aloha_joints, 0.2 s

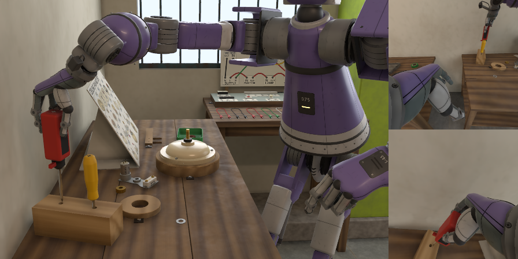R joints 116 24 -94 49 -128 91 -84, 691 -304 254, 8 -6 -99, 33 -94 9, 36, tips 18 13 124, 23 63 126, 6 64 123, -10 43 55. L joints 71 61 -44 86 106 -66 -9, 516 259 187, -25 -43 -87, -88 48 1, 48, tips 15 -4 124, 15 -89 125, 6 -43 74, -10 -40 66. Torso joints 457. Base. Camera 1156 466 509, -75 -60 -29, -63 78 1
[1.240, 1.068, -0.761, 1.499, 1.844, -1.150, -0.150, 0.49, 0.015, -0.004, 0.124, 0.015, -0.089, 0.125, 0.006, -0.043, 0.074, -0.010, -0.040, 0.066, 2.024, 0.417, -1.643, 0.847, -2.236, 1.585, -1.463, 0.37, 0.018, 0.013, 0.124, 0.023, 0.063, 0.126, 0.006, 0.064, 0.123, -0.010, 0.043, 0.055, 0.457, 0.000, 0.000, 0.000]

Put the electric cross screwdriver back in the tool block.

[1.240, 1.071, -0.760, 1.502, 1.845, -1.150, -0.149, 0.49, 0.015, -0.005, 0.124, 0.015, -0.089, 0.125, 0.006, -0.043, 0.074, -0.010, -0.040, 0.065, 2.043, 0.414, -1.643, 0.842, -2.231, 1.600, -1.480, 0.21, 0.019, 0.056, 0.110, 0.020, 0.040, 0.116, 0.005, 0.048, 0.117, -0.010, 0.043, 0.055, 0.457, 0.000, 0.000, 0.000]
